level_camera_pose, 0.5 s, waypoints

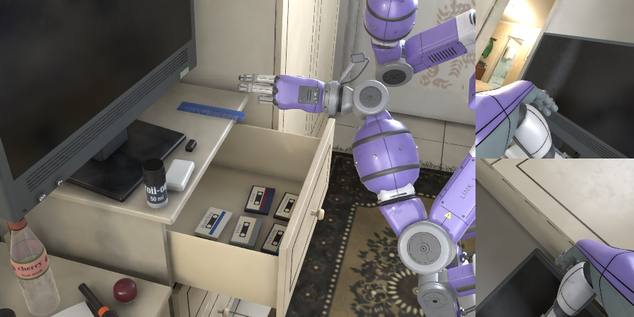R 115 400 1236, -93 -4 -37, -35 -30 89, 96, tips 15 -12 123, 21 106 124, 4 106 125, -13 107 122. L 39 609 1037, -67 32 67, 74 39 55, 73, tips 15 -3 124, 24 -91 126, 7 -92 125, -10 -40 67. Camera 1596, -1 61 79, 100 1 0
R529600559407496463465470589096t500500500i500500500m500500500r500500500 L510652509433532567574539555073t500500500i500500500m500500500r500500500

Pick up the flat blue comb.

L510667525433549556572561532054t500489500i500506500m500508500r500500498
